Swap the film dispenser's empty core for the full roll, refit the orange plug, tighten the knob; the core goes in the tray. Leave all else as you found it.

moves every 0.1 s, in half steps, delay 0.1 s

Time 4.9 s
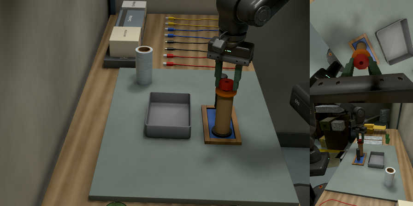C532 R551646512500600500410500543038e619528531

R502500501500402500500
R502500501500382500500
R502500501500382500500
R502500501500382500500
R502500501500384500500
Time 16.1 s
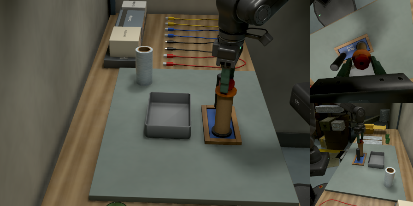C532 R551646512500600500455500411053e620528532

R502498501499612502500
R504498501500612500500
R502500501500612500500
R500500500500612500500
R502500501500612500500
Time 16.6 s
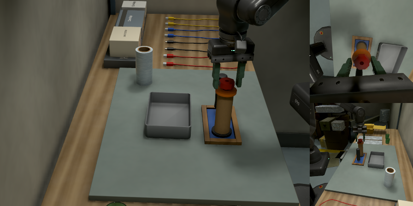C532 R551646512500600500400500495053e620528532

R502498501499604502460
R502498501499566502460
R502498501500524500460
R502500501500504500460
R502500501500500500490
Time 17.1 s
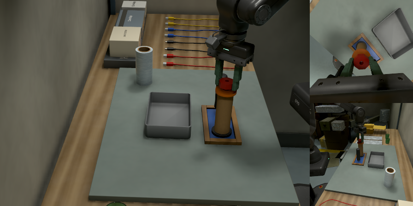C532 R551646512500600500421500562039e620528532

R502500501500500500490
R502500501500498500490
hold
R502500501500500500500
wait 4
R502500501500454500500
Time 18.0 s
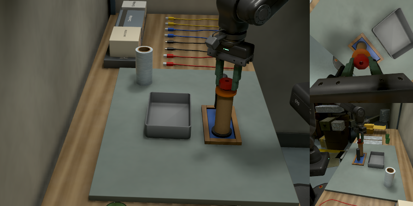C532 R551646512500600500421500562038e620528532

R502500501500406500500
R502500501500388500500
R502500501500388500500
R502500501500388500500
R502500501500388500500
